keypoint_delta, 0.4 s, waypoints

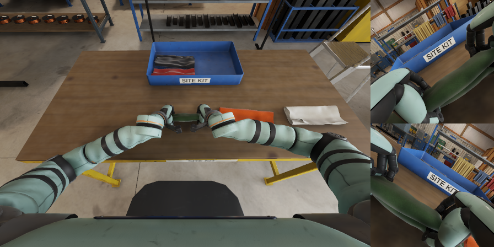R 54 513 338, -28 95 16, 1 -16 99, 0, tips 14 32 90, 15 48 91, 5 38 53. L -50 513 336, 27 95 18, 2 18 -98, 3, tips 12 -27 92, 15 -48 91, 6 -38 50. Base. Head 0 55. Camera 558, 0 86 52, 100 0 0

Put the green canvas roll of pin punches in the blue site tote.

R499491502500501500500501500t503515492i503487492m500499501 L500490502501500504501501495t504480488i503512492m500501502 B500500500
